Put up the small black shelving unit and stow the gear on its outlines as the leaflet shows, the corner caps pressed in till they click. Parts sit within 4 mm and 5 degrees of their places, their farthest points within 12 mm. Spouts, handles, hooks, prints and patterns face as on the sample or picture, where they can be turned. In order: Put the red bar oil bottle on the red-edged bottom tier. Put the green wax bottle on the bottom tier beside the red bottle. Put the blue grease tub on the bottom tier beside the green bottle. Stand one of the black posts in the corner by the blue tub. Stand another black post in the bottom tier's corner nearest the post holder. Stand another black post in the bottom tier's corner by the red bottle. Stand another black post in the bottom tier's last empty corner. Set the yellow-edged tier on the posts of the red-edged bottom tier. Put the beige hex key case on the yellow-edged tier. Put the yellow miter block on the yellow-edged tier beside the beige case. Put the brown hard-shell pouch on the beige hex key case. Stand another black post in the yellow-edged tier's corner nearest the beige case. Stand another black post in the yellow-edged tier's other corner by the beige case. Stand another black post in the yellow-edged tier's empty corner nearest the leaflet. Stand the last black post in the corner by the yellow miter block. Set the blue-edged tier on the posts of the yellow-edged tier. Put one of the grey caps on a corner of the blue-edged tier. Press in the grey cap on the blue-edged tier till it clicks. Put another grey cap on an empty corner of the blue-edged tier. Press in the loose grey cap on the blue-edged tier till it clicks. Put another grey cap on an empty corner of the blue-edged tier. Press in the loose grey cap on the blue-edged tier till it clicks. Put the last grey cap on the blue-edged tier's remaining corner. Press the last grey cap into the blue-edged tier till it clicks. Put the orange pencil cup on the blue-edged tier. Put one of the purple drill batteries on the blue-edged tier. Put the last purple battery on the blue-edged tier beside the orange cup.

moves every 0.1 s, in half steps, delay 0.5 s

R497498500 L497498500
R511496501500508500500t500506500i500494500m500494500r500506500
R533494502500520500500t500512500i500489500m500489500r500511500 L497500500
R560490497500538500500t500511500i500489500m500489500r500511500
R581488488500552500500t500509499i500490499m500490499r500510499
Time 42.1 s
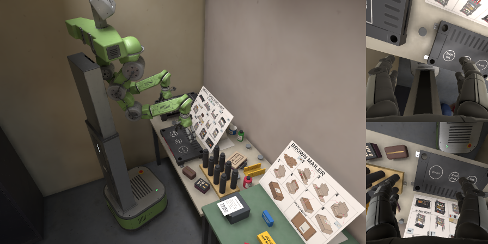C539 R494773558500600500437500578126t518426647i518574647m482574647r482426647e418722554 L460773638500600500563500422126t518574647i518426647m482426647r482574647e385729633

R588484466499562498500t500506500i500489500m500489500r500511500
R581484438499566498500t500505500i500489500m500489500r500511500
R572482417500566497500t500505500i500488500m500488500r500512500
R567482411500566497500t500507500i500489500m500489500r500511500
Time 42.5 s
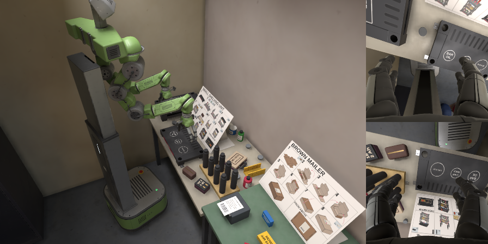C539 R498772558500600500445500583114t518435647i518565647m482565647r482435647e421722555 L459773638500600500563500422126t518574647i518426647m482426647r482574647e385729633

R565482410499566498500t500508500i500489500m500489500r500511500
R563482409499566498500t500508500i500488500m500488500r500512500
R554484421499558498500t500508500i500495500m500495500r500505500
R543488439499544498500t500509500i500495500m500495500r500505500
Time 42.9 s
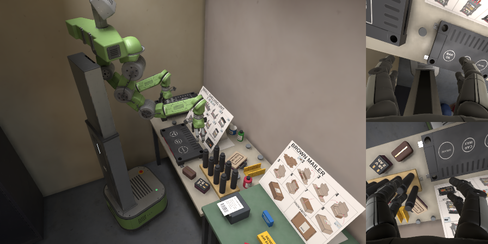C539 R516770549499600500485500599092t518444647i518552647m482552647r482448647e438719554 L460773638500600500563500422126t518574647i518426647m482426647r482574647e385729633

R523492462499526498500t500509500i500497500m500497500
R509496485t500503500i500493499m500493499r500507499
R497498497499502498500t500514498i500477495m500477495r500523495
Rt500504500i500501500m500501500r500500499
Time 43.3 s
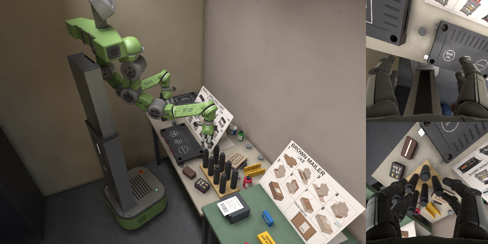C539 R529766531500600501532500595069t518453647i518538647m482538647r482462647e454715549 L460773638500600500563500422126t518574647i518426647m482426647r482574647e385729633

Rt500501500i500506501m500506501r500494501
hold
R498498501
R496498501
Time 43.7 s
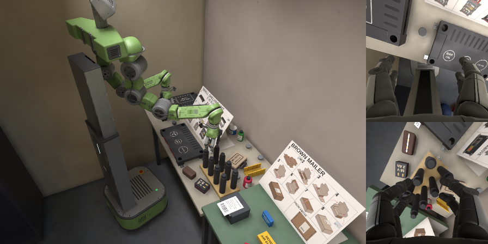C539 R534765524500600501547500588054t518462647i518532646m482532646r482468646e461712545 L460773638500600500563500422126t518574647i518426647m482426647r482574647e385729633

Ri500501500m500501500
hold
hold
hold
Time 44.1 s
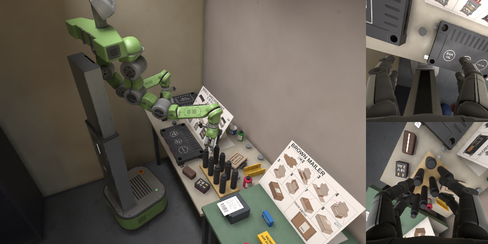C539 R534765524500600500547500589051t518466646i518533646m482533646r482467646e460712545 L460773638500600500563500422126t518574647i518426647m482426647r482574647e385729633

hold
B501495503
B503486507
B506476513
B508467517
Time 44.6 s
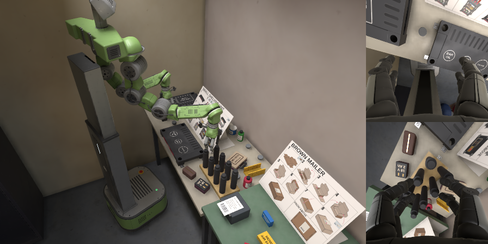C539 R534765524500600500546500589052t518466646i518534646m482534646r482466647e460712545 L460773638500600500563500422126t518574647i518426647m482426647r482574647e385729633

B511459521
B512452524
B514448527
B514444529
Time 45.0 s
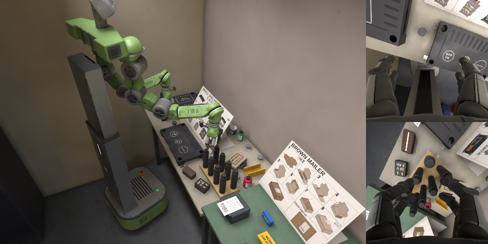C539 R536765525500600500545500589052t518466646i518534646m482534646r482466647e462712545 L461773638500600500564500423126t518574647i518426647m482426647r482574647e386729632

B515442531
B515441531
B516443530
B515445529
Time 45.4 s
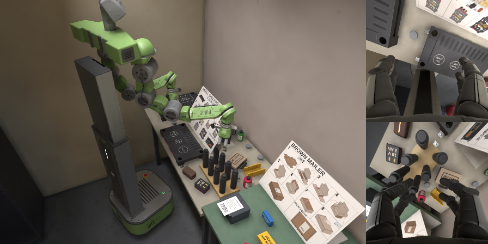C539 R555765523500600500540500592052t518466646i518534646m482534646r482466647e477712540 L472773631500600500569500427126t518574647i518426647m482426647r482574647e397729622

B513450527
B511455523
R493494501 B509462519
B507471515
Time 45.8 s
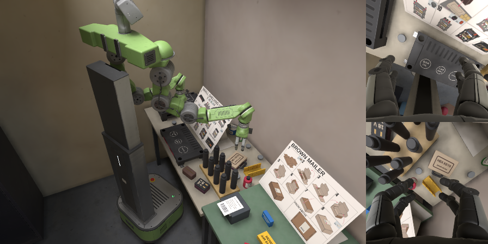C539 R579765524500600500532500595052t518466646i518534646m482534646r482466647e500712534 L488773625500600500575500433126t518574647i518426647m482426647r482574647e413729609

B505480511
B503490506
hold
hold
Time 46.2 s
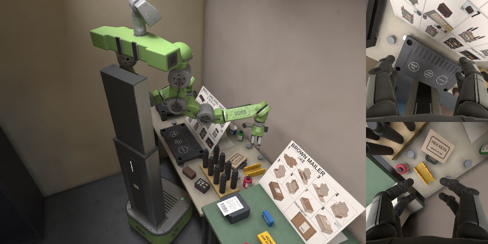C539 R601766527500600500525500597052t518466646i518534646m482534646r482466647e521712531 L502773620500600500579500439126t518574647i518426647m482426647r482574647e428729599

hold
hold
hold
hold
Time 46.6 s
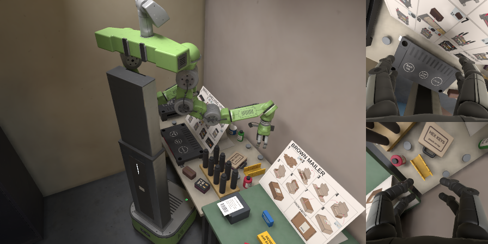C539 R608766528500600500522500598052t518466646i518534646m482534646r482466647e530712530 L506773619500600500581500441126t518574647i518426647m482426647r482574647e435730595

hold
hold
hold
R491506489500510500500
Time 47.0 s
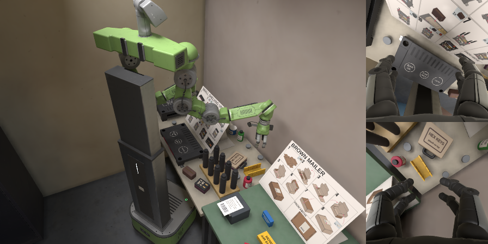C539 R607765529500600500522500598052t518466646i518534646m482534646r482466647e530712530 L505773619500600500581500441126t518574647i518426647m482426647r482574647e435729595

R487520475500522500500
R476540458500538500500
R468552446500548500500
R461560437500554500500
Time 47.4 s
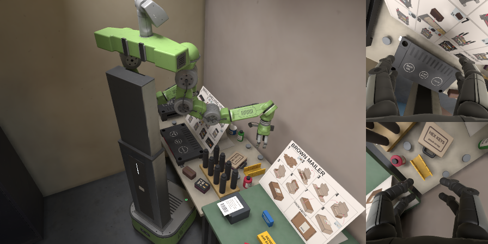C539 R607765528500600500522500598052t518466646i518534646m482534646r482466647e530712530 L506773619500600500581500441126t518574647i518426647m482426647r482574647e435729595

R459560435499554498500
R458560436499556498500
R458560436499556498500
R462558438499554498500
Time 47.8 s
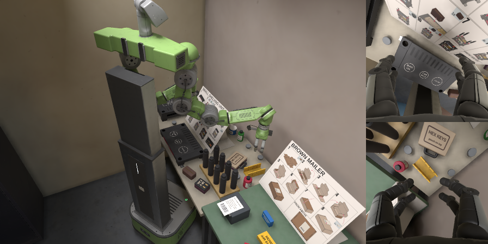C539 R605769524500600500536500593052t518466646i518534646m482534646r482466647e528713528 L506773619500600500581500441126t518574647i518426647m482426647r482574647e435729595

R463556442500550500500
R473544458500538500500
R483532473499524498500
R490522488
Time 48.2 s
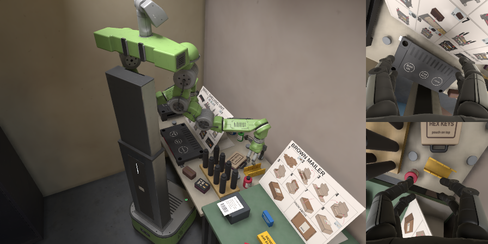C539 R596784509500600500572500569052t518466646i518534646m482534646r482466647e522718526 L506773619500600500581500441126t518574647i518426647m482426647r482574647e435729595

R493516495
R497508500500500500500
hold
hold
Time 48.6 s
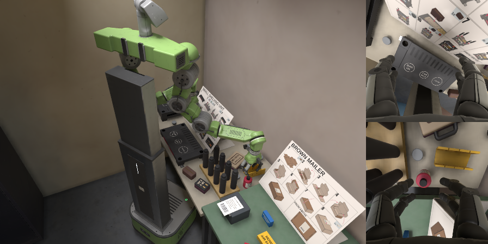C539 R590795499500600501590500543052t518466646i518534646m482534646r482466647e518721523 L506773619500600500581500441126t518574647i518426647m482426647r482574647e435729595

hold
hold
hold
R497496500
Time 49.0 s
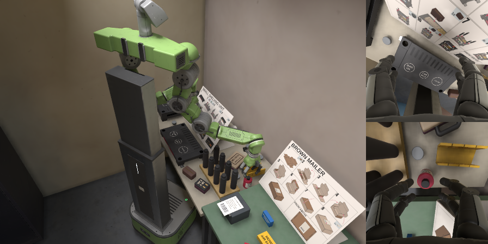C539 R589798498500600500591500541052t518466646i518534646m482534646r482466647e517722523 L506773619500600500581500441126t518574647i518426647m482426647r482574647e435729595

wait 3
R496512495
R494528492500502500500
R494540492
R496544495
R497544497
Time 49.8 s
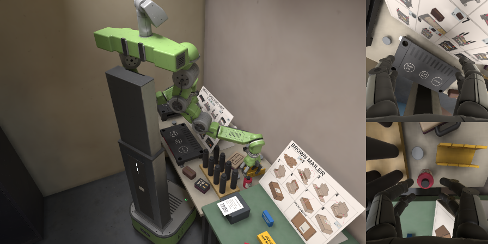C539 R589797498500600500591500541052t518466646i518534646m482534646r482466647e517721523 L506773619500600500581500441126t518574647i518426647m482426647r482574647e435729595

R499542498499500498500t500503500i500497500m500497500r500503500
R497540500t500505500i500495500m500495500r500505500
R497534500t500505500
R497518500t500505500i500495500m500495500r500505500
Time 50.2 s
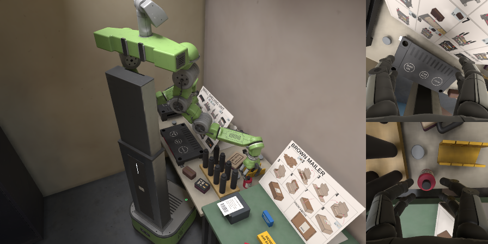C539 R589803497500600500592500540052t518466646i518534646m482534646r482466647e518722523 L506773619500600500581500441126t518574647i518426647m482426647r482574647e435729595

R497506500t500505500i500495500m500495500r500505500
Rt500505500i500495500m500495500r500505500
Rt500505500i500495500m500495500r500505500
Rt500499500i500499500m500495500r500505500
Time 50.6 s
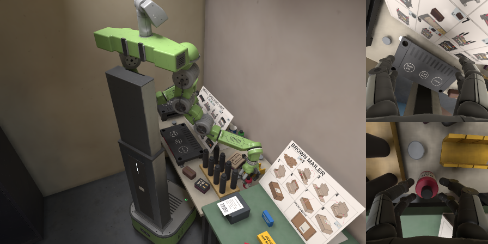C539 R589812497500600500592500540048t518468647i518532647m482532647r482468647e520724522 L506773619500600500581500441126t518574647i518426647m482426647r482574647e435729595

Rt500502499i500496499m500496499r500504499
Rt500508498i500488497m500489497r500511497
R497496500t500511496i500485495m500486495r500514495
R497484500t500510497i500486496
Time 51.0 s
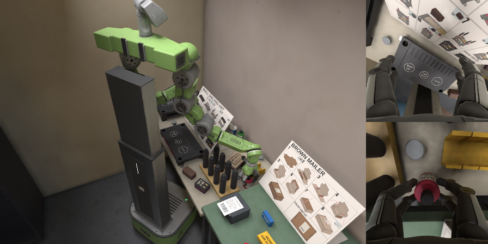C539 R589815497500600500592500540036t518474647i518527647m482526647r482474647e521724522 L506773619500600500581500441126t518574647i518426647m482426647r482574647e435729595

R497468500m500487496
R497460500
R497462500
R497476500t500510497i500485495m500485495r500515495
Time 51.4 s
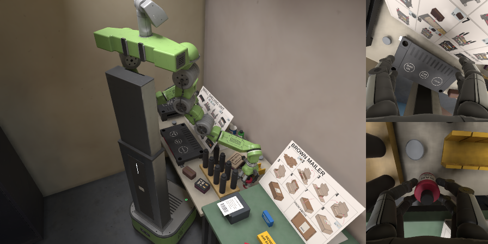C539 R589815497500600500592500540033t518475646i518525647m482524647r482476647e521724522 L506773619500600500581500441126t518574647i518426647m482426647r482574647e435729595

Rt500511496i500483494m500483494r500517494
Rt500513496i500481494m500481494r500519494
Rm500482494
R500494500 L496498501
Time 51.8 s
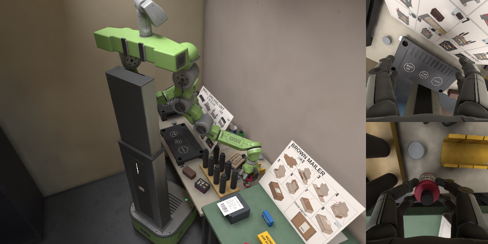C539 R589810497500600500592500540031t519477646i518524646m482524646r482477646e519724522 L506773619500600500581500441126t518574647i518426647m482426647r482574647e435729595

R501476502500494500500t499512496 L480494511500494500500
R504452502500486500500 L462486523500486500500
R507422505500478500500 L439480540500476500500
R511398507500472500500 L423474551500470500500
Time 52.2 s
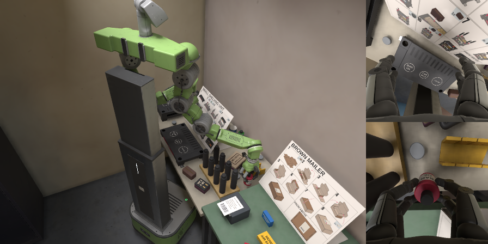C539 R589807497500600500592500540030t519477646i518524646m482523646r482477646e519723522 L506773619500600500581500441126t518574647i518426647m482426647r482574647e435729595

R514386507500466500500 L412472557500466500500
R516384507501464502500 L412470560500464500500e461482491
R518386506501462502500e523472497 L410470561501464502500e464470488
R522386508501460502500 L410470561501464502500e469464487
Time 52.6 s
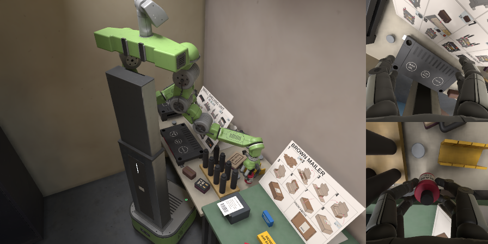C539 R590801497500600500589500546030t519477646i518524646m482523646r482477646e518722523 L501771622500600500585500447126t518574647i518426647m482426647r482574647e433729595

R528390518501458502500 L409472560501464502500e474462488
R536396535501456502500 L409470562501464502500e482460491
R543412555500456500500 L409470562501464502500e489458493
R547428573500458500500 L409470562501464502500e494462499
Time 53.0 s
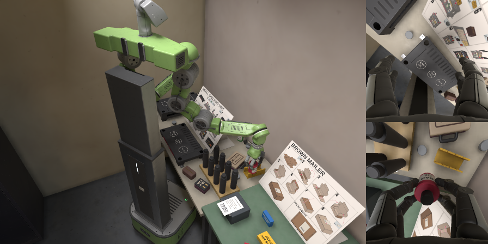C539 R593778499500600500576500565030t519477646i518524646m482523646r482477646e519717523 L484765635501600499595499469126t518574647i518426647m482426647r482574647e425728594

R552444584500462500500 L409470562501464502500e499468508
R554456590501464502500 L410470564501464502500e501468514
R553466596501466502500 L409470562501464502500e503468523
R546474600500468500500 L409470562500464503500e503466529
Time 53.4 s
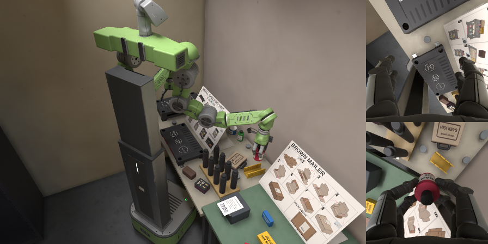C539 R599757503500600500553500585030t519477646i518524646m482523646r482477646e525710523 L466759647501600500600499494126t518574647i518426647m482426647r482574647e419721591

R526478603502470499500 L412472560501464502500e501470536
R501480608502472499500 L415472557501466502500
R474482607502476499500 L427476547501474502500
R452486602502480499500 L446482535501480502500
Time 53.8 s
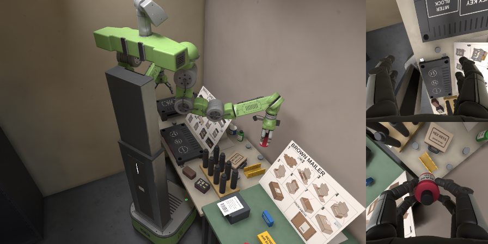C539 R611747521499600500528501596030t519477646i518524646m482523646r482477646e535703526 L448753660501600500598499519126t518574647i518426647m482426647r482574647e419714592

R437488596502484499500 L468490518
R429490590503486500500
R424492584501486502500 L497500497500500500500
R418494580501488502500 L500500497
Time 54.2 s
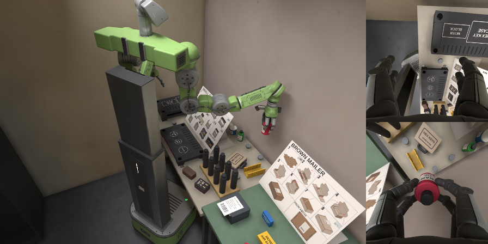C539 R616743543499600499508501600030t519477646i518524646m482523646r482477646e542699534 L432747672500600500591500542126t518574647i518426647m482426647r482574647e419708599

R416496577501490502500
R412496575501492502500
R409496572501492502500
R407496569501492502500e454504504
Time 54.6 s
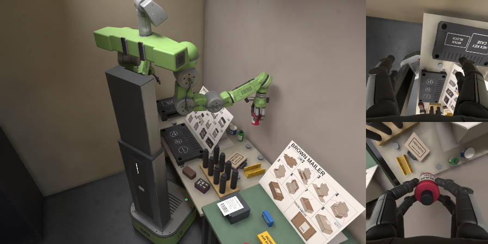C539 R603741563500600500496500600030t519477646i518524646m482523646r482477646e534699541 L426746676500600500588500548126t518574647i518426647m482426647r482574647e418706603

R407496566501494502500e460510505
R406498565501494502500e465508505
R406498565501494502500e467504504
R409498560501496502500e473504504
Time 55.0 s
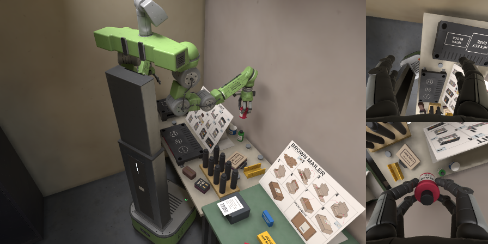C539 R586740579500600500488500599030t519477646i518524646m482523646r482477646e523698544 L427746676500600500588500548126t518574647i518426647m482426647r482574647e418706603

R441498536e484504503
R477498513e494502502
R497500500e501500502
Re501500502
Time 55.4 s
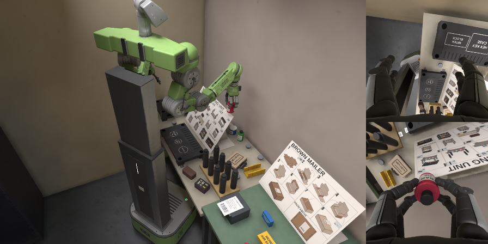C539 R567740594500600500483500599030t519477646i518524646m482523646r482477646e514700545 L427746676500600500588500548126t518574647i518426647m482426647r482574647e418706603

hold
R500498497500498500500
Ri501481493m501482494r501519493
L497498497
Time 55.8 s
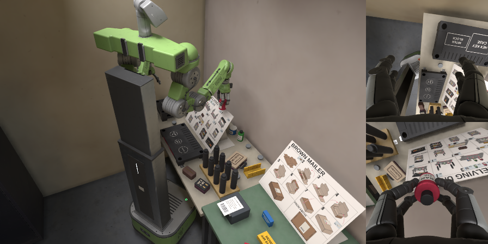C539 R557739601500600500482500598030t519477646i518524646m482523646r482477646e510701545 L426746676500600500588500548126t518574647i518426647m482426647r482574647e418706603

hold
hold
hold
R461498522
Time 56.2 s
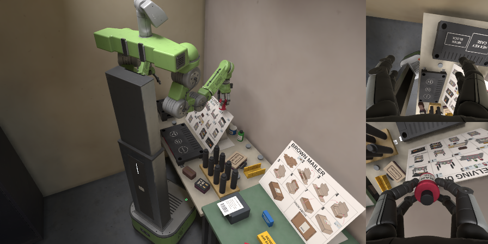C539 R558740600499600500481500598030t519477646i518524646m482523646r482477646e510701545 L427746676500600500588500548126t518574647i518426647m482426647r482574647e418706603

R422498547500496500500
R399498560i501481494m501482494r501519493
R398498561500496500500
R398500561501496502500
R401502559501494502500
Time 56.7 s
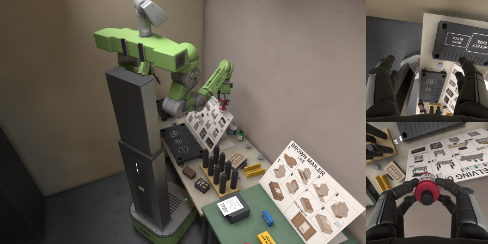C539 R558740601499600500481500598030t519477646i518523646m482523646r482477646e510701545 L426746676500600500588500548126t518574647i518426647m482426647r482574647e418706603

R402502557501494502500
R401502556501494502500
R400504554
R398508553501496502500i501481493m501482494r501519493
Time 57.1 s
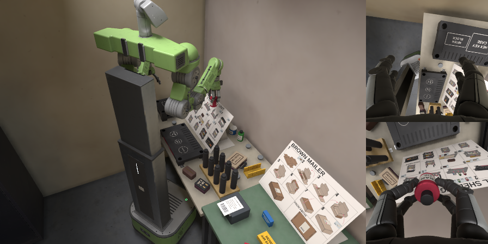C539 R540740612500600499479500598030t519477646i518524646m482523646r482477646e505699547 L426746676500600500588500548126t518574647i518426647m482426647r482574647e418706603

R398510553501494502500i501481493m501482494r501519493
R399512550501494502500i501481493m501482494r501519493
R396516547501494502500i501481493m501482494r501519493
R395522543501494502500i501481494m501482494r501519493
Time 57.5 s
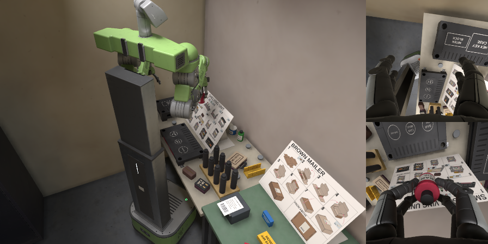C539 R520740624500600499475501597030t519477646i518524646m482523646r482477646e502697552 L426746676500600500588500548126t518574647i518426647m482426647r482574647e418706603

R397530536503494503500i501481494m501482494r501519493
R400540526504492502500i501481493m501482494r501519493
R407556507503492500500i501481493m501482494r501519493
R422568487501492502500i501481493m501482494r501519493
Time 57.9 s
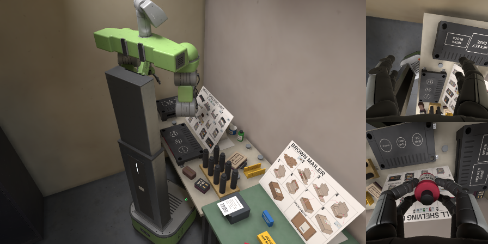C539 R500743636500600499472501596030t519477646i518523646m482523646r482477646e498696561 L426746676500600500588500548126t518574647i518426647m482426647r482574647e418706603

R450580458501494502500i501481494m501482494r501519493
R480584438501494502500i501481494m501482494r501519493
R502588423501496502500i501481494m501482494r501519493
R512584420501496502500i501481493m501482494r501519493
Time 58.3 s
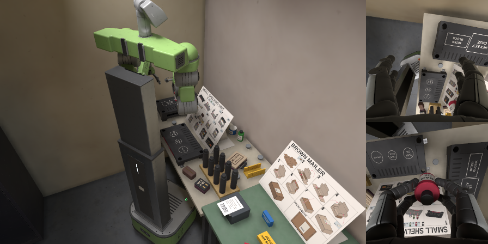C539 R478749644500600499467500594030t519477646i518524646m482523646r482477646e491697568 L426746676500600500588500548126t518574647i518426647m482426647r482574647e418706603

R513584419501496502500i501481493m501482494r501519493
R512584420501496502500i501481493m501482494r501519493
R510584424500496500500i501481494m501482494r501519493
R511582431i501481494m502482494r501519493
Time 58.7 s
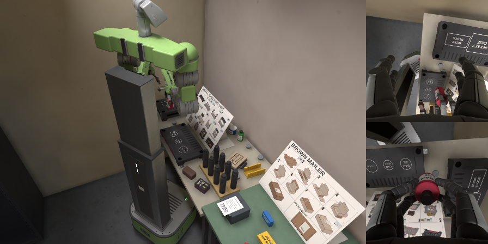C539 R467765638500600499463501593030t519477646i518524646m482523646r482477646e488704563 L426746676500600500588500548126t518574647i518426647m482426647r482574647e418706603

R507572452500498500500i502481494m502482494r502519493
R505558472i502481493m502482494r502519493
R501536489i502481493m502482494r502519493
R501520494i502481493m502482494r502519493
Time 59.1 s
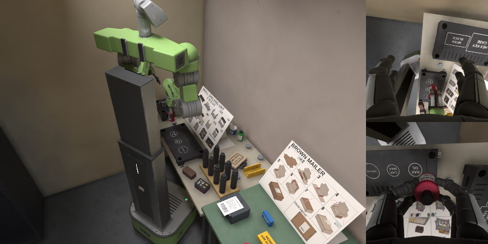C539 R469783622499600500460499592030t519477646i518523646m482523646r482477646e492712548 L426746676500600500588500548126t518574647i518426647m482426647r482574647e418706603

R497508500i502481494m502482494r502519493
R499504498i502481494m502482494r502519493
Ri502481494m502482494r502519493
Ri502481493m502482494r502519493
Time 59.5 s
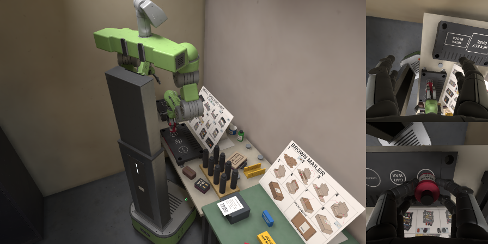C539 R470798612499600500459500591030t519477646i518524646m482523646r482477646e494717540 L426746676500600500588500548126t518574647i518426647m482426647r482574647e418706603

Ri502481493m502482494r502519493
Ri502481494m502482494r502519493
Ri502481494m502482494r502519493
Ri502481494m502482494r502519493
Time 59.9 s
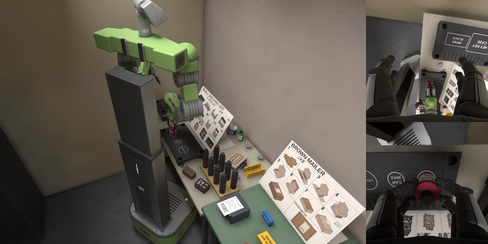C539 R470801611499600500458500591030t519477646i518524646m482523646r482477646e494718541 L426746676500600500588500548126t518574647i518426647m482426647r482574647e418706603

R502500496i502481493m502482494r502519493
Ri502481493m502482494r502519493
Ri502481494m502482494r502519493
Ri502481494m502482494r502519493
Ri502481494m502482494r502519493
Ri502481494m502482494r502519493
R502502499i502481494m502482494r502519493
R502508499500504497500i502481493m502482494r502519493
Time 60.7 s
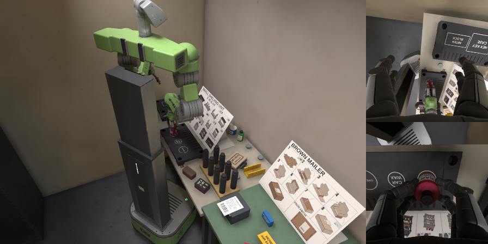C539 R470801611499600500459500591030t519477646i518523646m482523646r482477646e494718540 L426746676500600500588500548126t518574647i518426647m482426647r482574647e418706603

R500512497i502481493m502482494r502519493
R500512497500504497500i502481494m502482494r502519493
R500508497t499506498i501490497m501491497r501510497
Rt500501500i500500501m500499500r500501500
Rt500499500i500501500m500501500r500499500
Rt500499500i500501500m500501500r500499500
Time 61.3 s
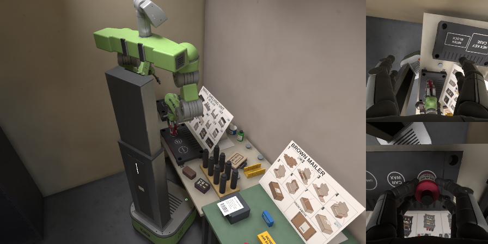C539 R470802611500600500459500591030t519477646i518524646m482523646r482477646e494718541 L426746676500600500588500548126t518574647i518426647m482426647r482574647e418706603

Rt500498500i500501500m500501500r500498500
Rt500498500i500502500m500502500r500498500
Rt500491500i500509500m500509500r500491500
hold
